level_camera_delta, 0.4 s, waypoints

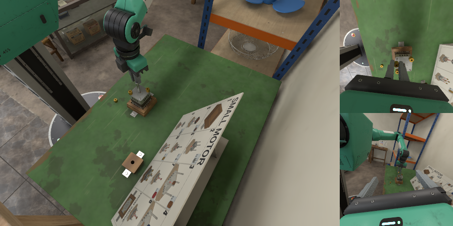R -469 288 142, 65 7 75, 71 -42 -57, 110. L -123 495 425, 0 100 0, 69 0 -72, 13. Base. Camera 617, 0 87 50, 100 0 0

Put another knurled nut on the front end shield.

R500500500 L501507500500493500487 B500500500
